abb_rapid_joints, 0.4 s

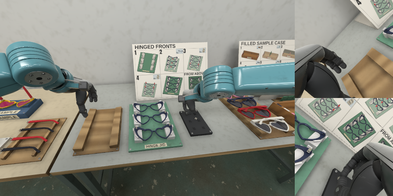R joints 136 56 -119 124 63 -71 85, 548 -252 55, 0 0 -100, 98 -21 0, 0, tips 18 38 106, 19 52 108, 6 45 64. L joints 116 39 -85 107 69 -79 61, 593 129 113, -1 0 -100, -99 17 1, 71, tips 15 -4 124, 21 -90 126, 4 -90 126. Torso joints 148. Base. Camera 228 -18 393, 79 -16 -60, -20 -98 0
T_ROB_R: MoveAbsJ [135.8,55.9,-118.9,124.3,63.5,-71.5,85.2], vmax, fine, tool0;
T_ROB_R: g_MoveTo 0.0;
T_ROB_R: Set_thumb [17.5,37.6,106.2];
T_ROB_R: Set_index [18.9,52.4,108.3];
T_ROB_R: Set_middle [6.4,44.6,63.6];
T_ROB_L: MoveAbsJ [115.9,39.1,-85.3,107.4,68.6,-79.2,60.5], vmax, fine, tool0;
T_ROB_L: g_MoveTo 70.5;
T_ROB_L: Set_thumb [14.9,-4.1,124.4];
T_ROB_L: Set_index [21.1,-89.7,125.7];
T_ROB_L: Set_middle [3.7,-89.6,125.7];
Set_torso [147.8];
Set_base [0.0,0.0,0.0];

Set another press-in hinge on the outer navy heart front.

T_ROB_R: MoveAbsJ [133.4,56.5,-117.3,117.8,68.0,-58.6,62.9], vmax, fine, tool0;
T_ROB_R: Set_thumb [18.5,43.6,102.9];
T_ROB_R: Set_index [20.2,47.2,105.0];
T_ROB_R: Set_middle [6.3,44.1,64.0];
T_ROB_L: g_MoveTo 70.8;
T_ROB_L: Set_thumb [14.9,-4.0,124.4];
T_ROB_L: Set_index [21.1,-89.9,125.7];
T_ROB_L: Set_middle [3.7,-89.8,125.7];
Set_base [0.1,0.1,0.0];
